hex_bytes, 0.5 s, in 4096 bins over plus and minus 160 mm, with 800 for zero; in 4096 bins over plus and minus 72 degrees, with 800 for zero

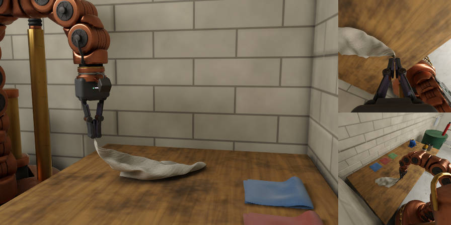R -185 163 773, 1 100 0, -84 1 -54, 2. Camera 297, 0 15 99, 100 0 0

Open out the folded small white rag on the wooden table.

83CB02B2C7FB80080BFF9
